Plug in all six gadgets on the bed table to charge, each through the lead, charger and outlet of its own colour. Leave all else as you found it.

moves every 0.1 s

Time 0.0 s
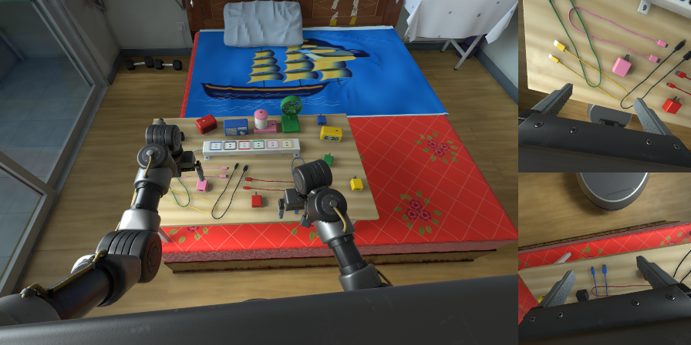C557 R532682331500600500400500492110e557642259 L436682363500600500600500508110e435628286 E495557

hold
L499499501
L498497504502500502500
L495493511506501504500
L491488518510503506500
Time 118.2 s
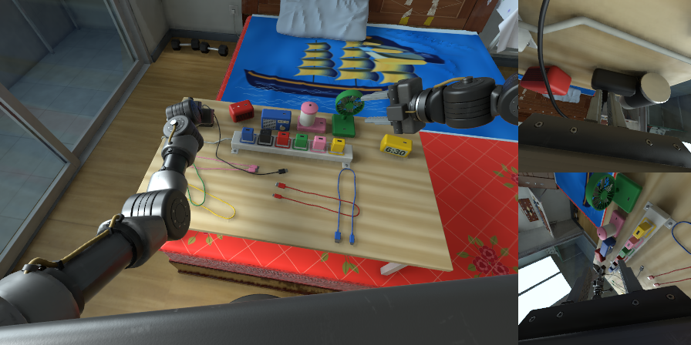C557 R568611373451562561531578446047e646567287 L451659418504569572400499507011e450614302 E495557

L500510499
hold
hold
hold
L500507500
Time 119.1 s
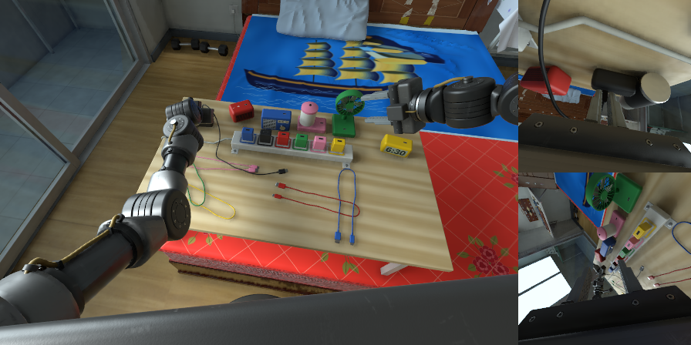C557 R568611373451562561531578446047e646567286 L451659418504570572400500507011e450614301 E495557

hold
hold
hold
L499498498
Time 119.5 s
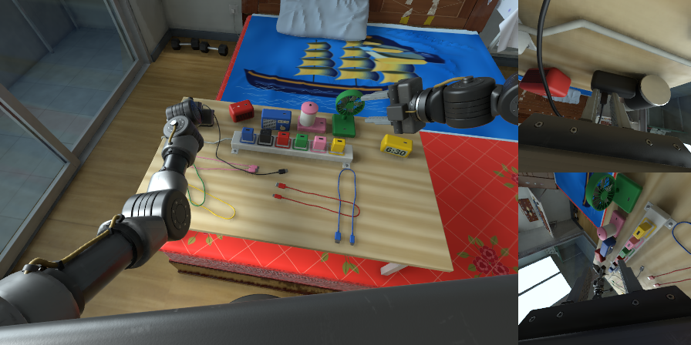C557 R568611373451562561531578446047e646567286 L451660417505570571400500507021e450614301 E495557

L499495495
L500488491
L500483488
L499477487
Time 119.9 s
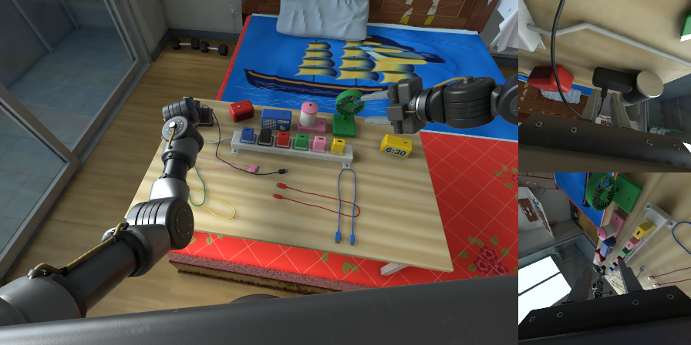C557 R568612373451562561531578446047e646567286 L451655413505570571400500507021e452617298 E495557

L499476487
L499480490
L500487493
L499493497
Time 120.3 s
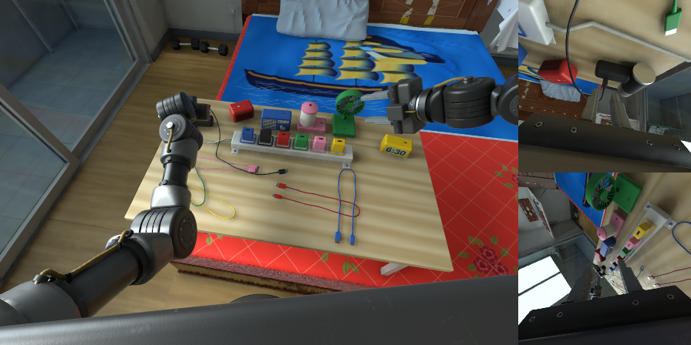C557 R568612373451562561531578446047e646567286 L451648410505570571400500507021e453619294 E495557

hold
hold
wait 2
L502494502501503503508e495500501
L505488505503508507500e493500502
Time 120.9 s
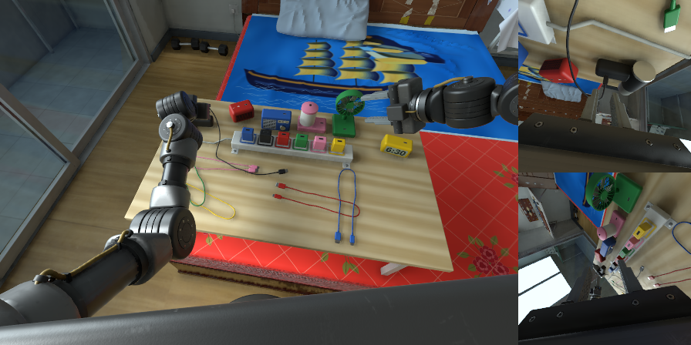C557 R568612373451562561531578446047e646567286 L451646410504570571400497509028e452619294 E495557

L510479510506515513500e491499503
L516475513509520518500e490498505
L520471515511523522500e487498506
L522473514512525524500
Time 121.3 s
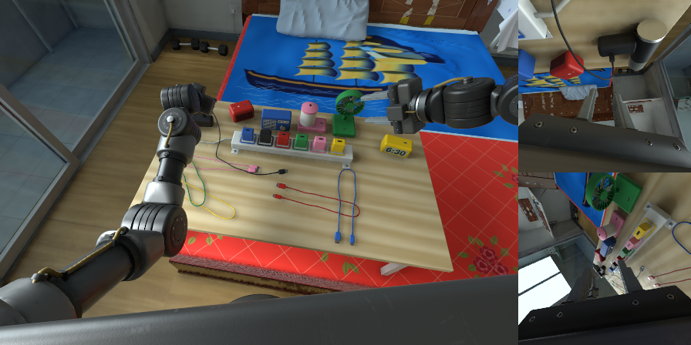C557 R568612373451562561531578446047e646567286 L458636415508562578411470533029e448619296 E495557

L524474512512525524500
L525476510512525524500
L527477508512525524500
L528480505512525525500
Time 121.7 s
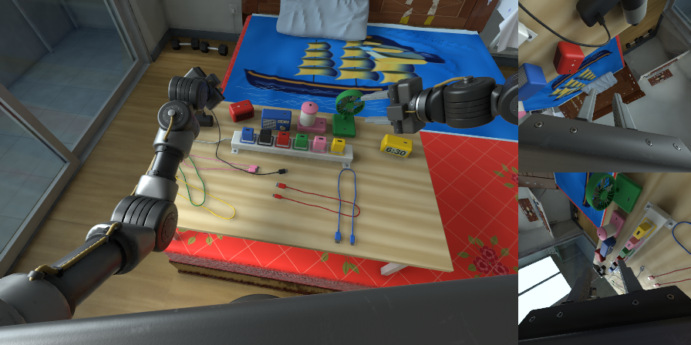C557 R568611373451562561531578446047e646567286 L466628419515554583437440550029e443617299 E495557

L529482503512525525500e484494507
L529484501512525525500e483493508
L530487498512525524500e484493508
L531490496512525524500e486493507
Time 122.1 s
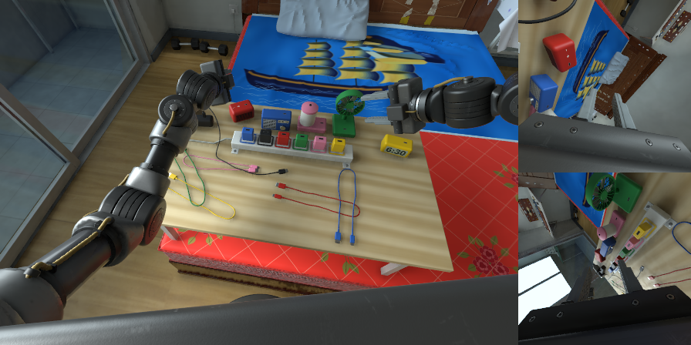C557 R568612373451562561531578446047e646567286 L480621419528546584486415551029e438615302 E495557

L531492494513524524500e487492507
L532494492513525524500e487491507
L531497489513525523500e487492507
L529501486513525523500e488492507
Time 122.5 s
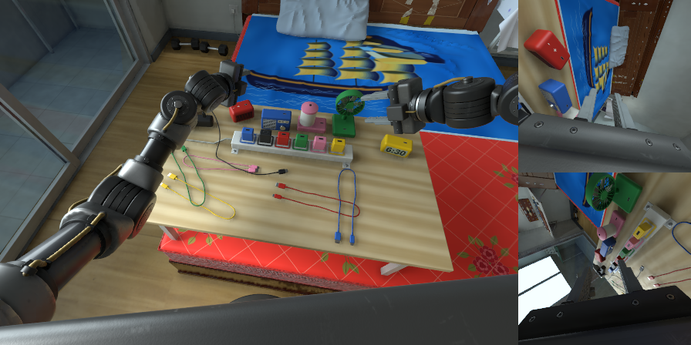C557 R568612373451562561531578446047e646567286 L492619415542542581530410532029e432611305 E495557

L529503484513525523500e488491507
L528505482513526523500
L527508480513526522500
L525511478514526522500
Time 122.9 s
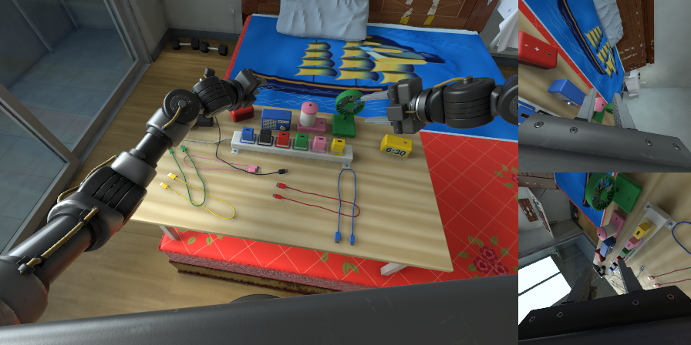C557 R568612373451562561531578446047e646567286 L503622408555543572562422499029e428608308 E495557

L523514475514526522500
L521516473514527521500
L519520470513528520500
L516522469513528520500
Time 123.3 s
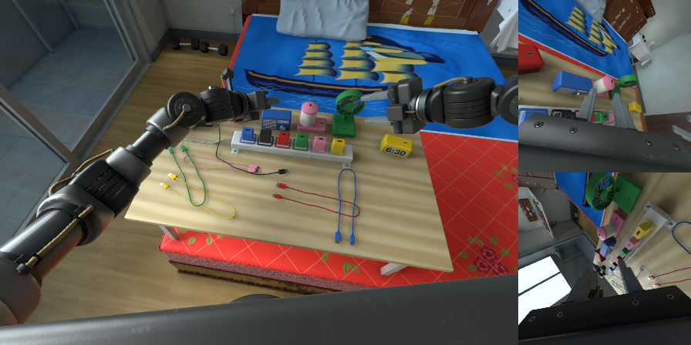C557 R568612373451562561531578446047e646567286 L511629397566548558574446459029e424605309 E495557

L513525467513529520500
L510526466512529519500
L506529464512530518500e491488507
L504531461511530517500
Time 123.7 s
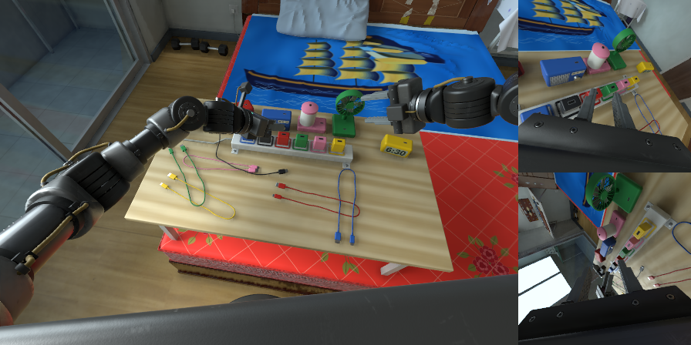C557 R568612373451562561531578446047e646567286 L515640383572557539560475424029e421602311 E495557

L499534460511531516500
L496536459510531515500
L495534464508528513500
L496530470506524511500
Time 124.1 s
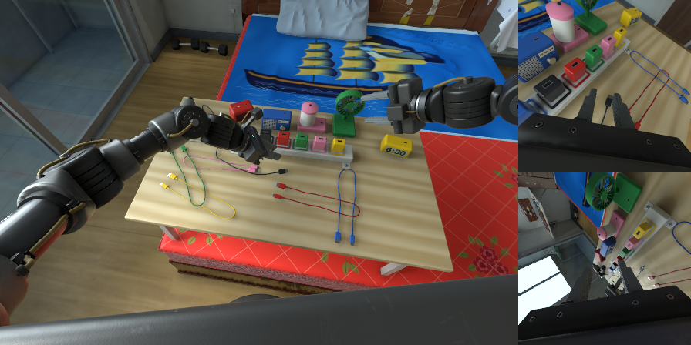C557 R568612373451562561531578446047e646567286 L514654368572567518529496404029e419599313 E495557

L498523480504516507500
L499516488502509504500
L500508494501504502500
L500502498
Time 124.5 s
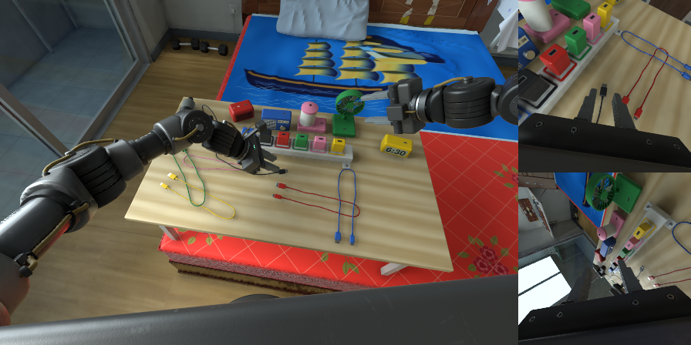C557 R568612373451562561531578446047e646567286 L513659363570571512517500401029e420598313 E495557

hold
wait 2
L502503500
L504507500
L508512500500499500500
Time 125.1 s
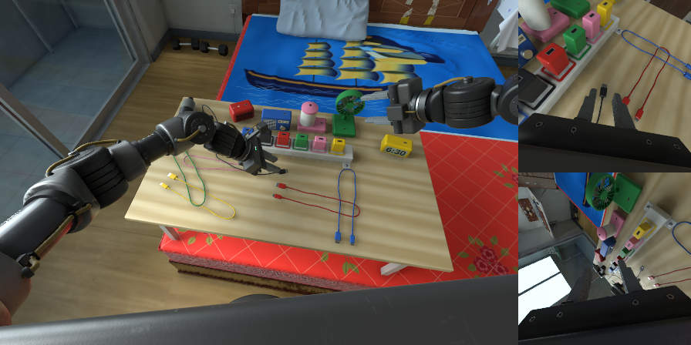C557 R568612373451562561531578446047e646567286 L514661363570571512517500401029e422599313 E495557

L510514501
L510515501500499500500
L508514501
L505511501500499500500
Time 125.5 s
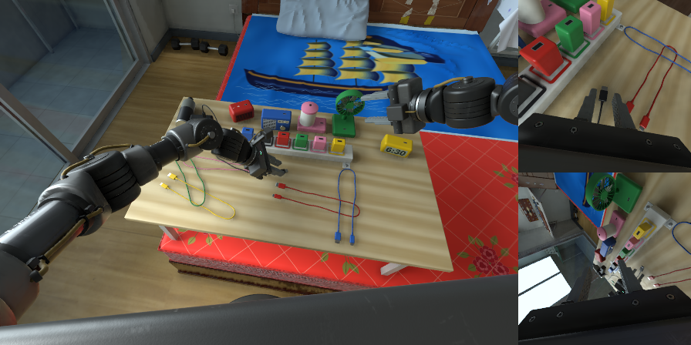C557 R568612373451562561531578446047e646567286 L518667364570571512518500402029e427601313 E495557

L503509501
L502506501
L502504500
hold
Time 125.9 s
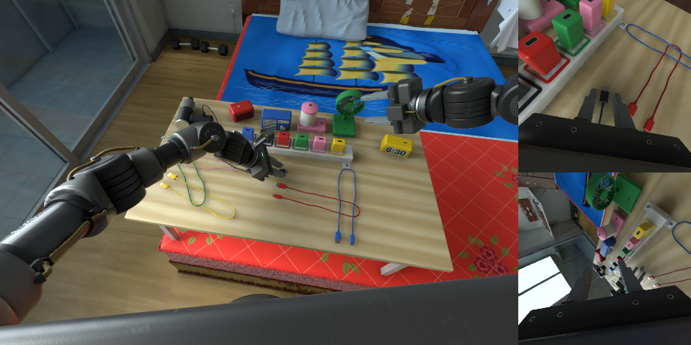C557 R568612373451562561531578446047e646567286 L519669364570571513519500402029e429602312 E495557

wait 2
L499500500500500500478
hold
L500500500
hold
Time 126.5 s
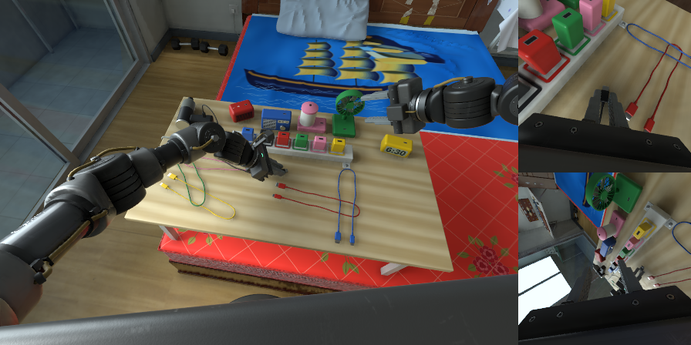C557 R568612373451562561531578446047e646567286 L519669364570571513519500402015e429602312 E495557

hold
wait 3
L499494500501501500500
L499487500503502501500
L496479502510505504500
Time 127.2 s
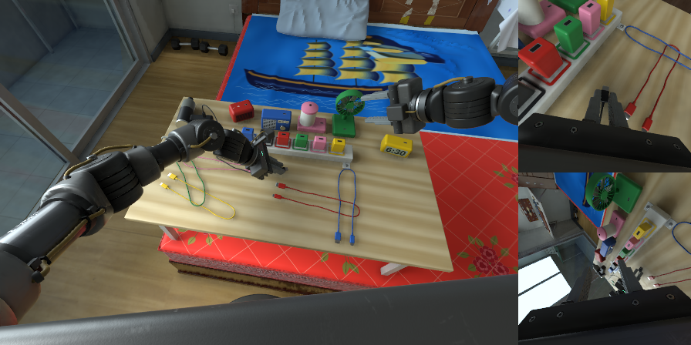C557 R568612373451562561531578446047e646567286 L519667364569571513517502402014e428601313 E495557

L495475503517509507500
L492475504523513511500e481481509
L492477505525516513500
L490481506526517515500
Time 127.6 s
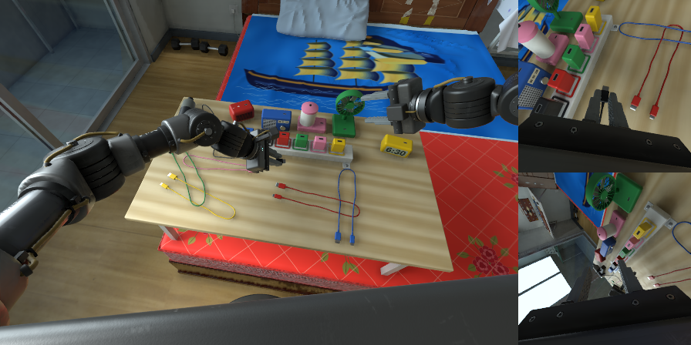C557 R568612373451562561531578446047e646567286 L516657366562575525496534406014e421595316 E495557

L490484506526518516500
L490486506526517517500
L491486507525518519500
L491488507524517520500
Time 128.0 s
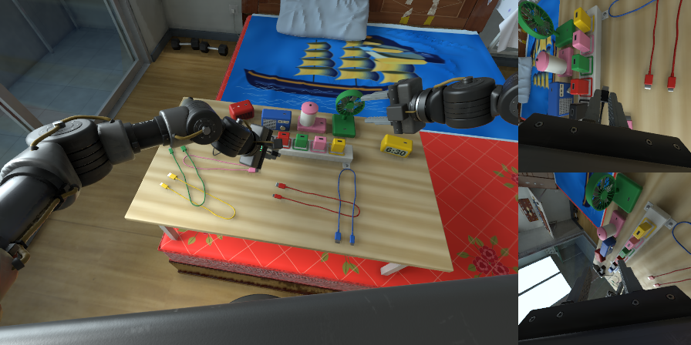C557 R568612373451562561531578446047e646567286 L512651369551577538464559428014e419587319 E495557

L491488507523518521500
L490490507522518522500
L490490507521518523500
L490491507519518524500e512473510
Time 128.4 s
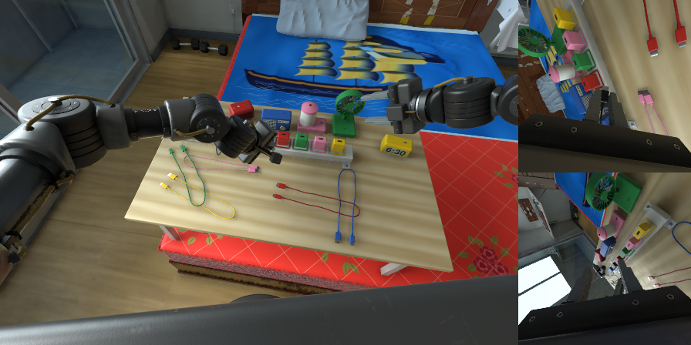C557 R568612373451562561531578446047e646567286 L508647371539577550431561461014e420577323 E495557

L490492508518517524500e514471510
L491493509517517525500e517473509
L491494509516518526500
L491494509515517527500
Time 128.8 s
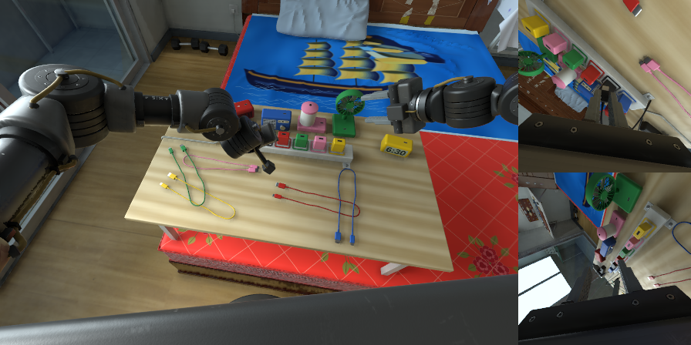C557 R568611373451562561531578446047e646567286 L504644375526575561408538493014e426567326 E495557

L490495511514516527500
L492497511511514525500
L494499511509512521500
L496502511506508514500
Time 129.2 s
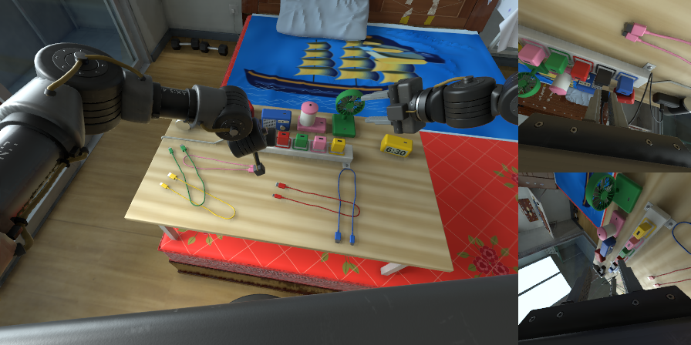C557 R568611373451562561531578446047e646567286 L501643379516572567401509513014e435560328 E495557

L498504509504504509500
L499502506
hold
L500500500500500500500
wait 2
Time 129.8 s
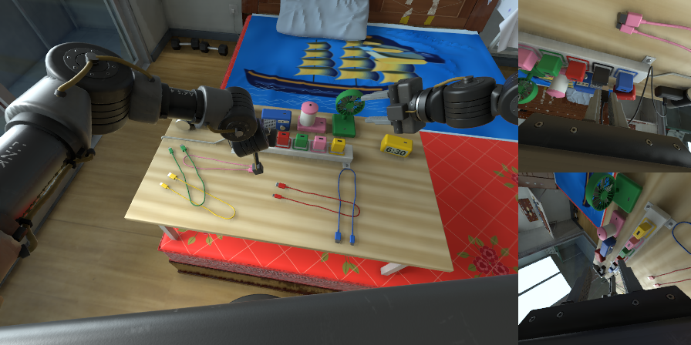C557 R568611373451562561531578446047e646567286 L501644382512571570401500517014e439560328 E495557

L502500504
L504501508
L507503514500501500500
L508504517
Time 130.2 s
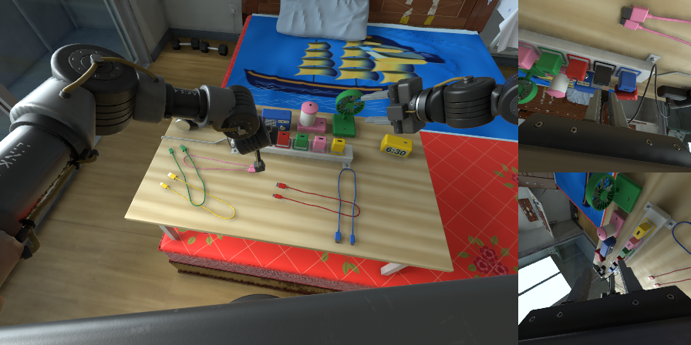C557 R568611373451562561531578446047e646567286 L503645385512571569402500517014e441561327 E495557

L508503517
L507503513
L504503509
L502503505
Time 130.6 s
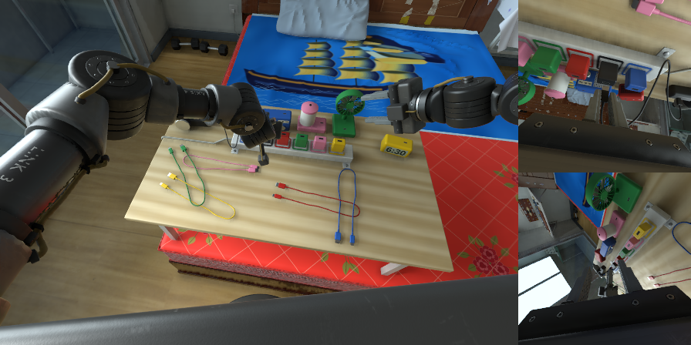C557 R568611373451562561531578446047e646567286 L505646390513571569402500518014e444563327 E495557

L501504502
L500506500
L500507499
L500506500
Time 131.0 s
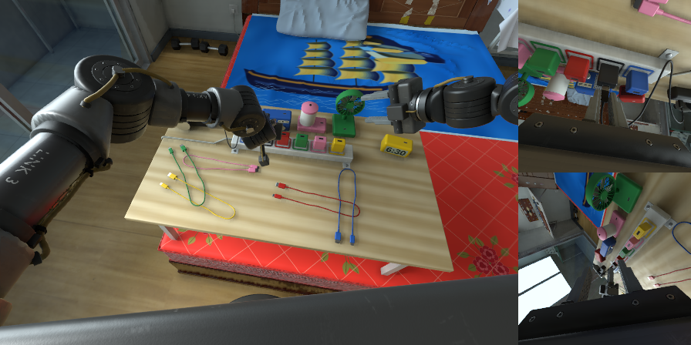C557 R568611373451562561531578446047e646567286 L506648391513571569402500518014e445564326 E495557

L500504500
R500500500
hold
hold
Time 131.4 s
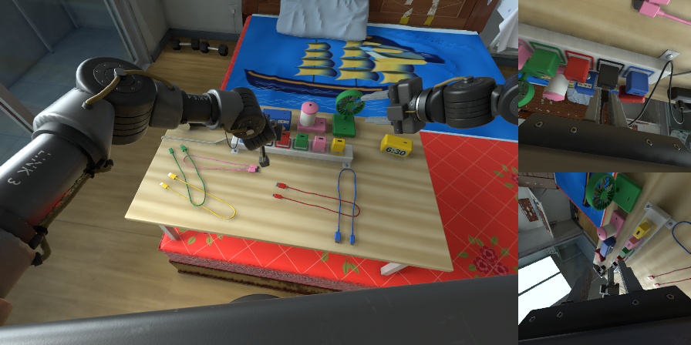C557 R568611373451562561531578446047e646567286 L506649391513570570402500518014e445565327 E495557

L500506500
L500508500
L500508500
L500508500
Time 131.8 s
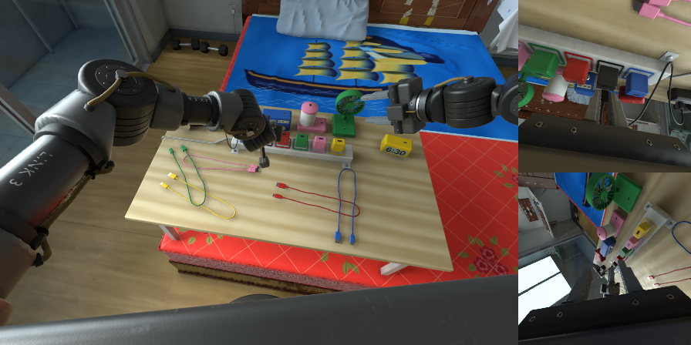C557 R568611373451562561531578446047e646567286 L506649391513570570402500518014e446565327 E495557

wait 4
L500508500
hold
L500509500
hold
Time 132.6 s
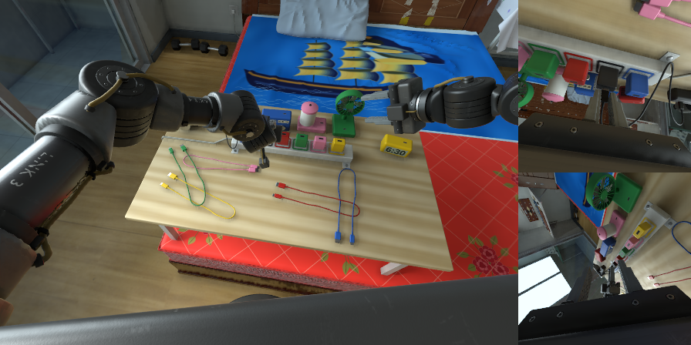C557 R568611373451562561531578446047e646567287 L506650391513570571402500518014e446566327 E495557

hold
hold
hold
L500503500
L500501500
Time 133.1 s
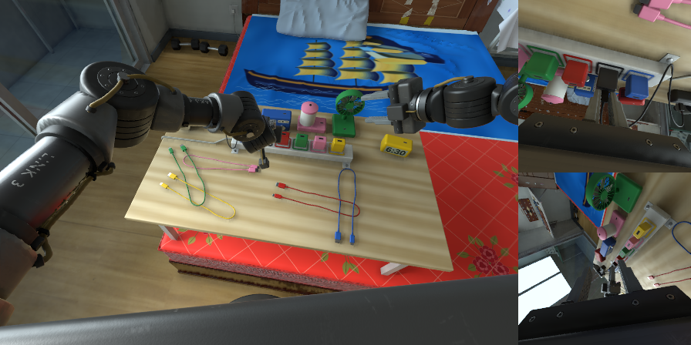C557 R568611373451562561531578446047e646567286 L506651391513570570402500518014e446566326 E495557

hold
L500501500499500500511
hold
hold
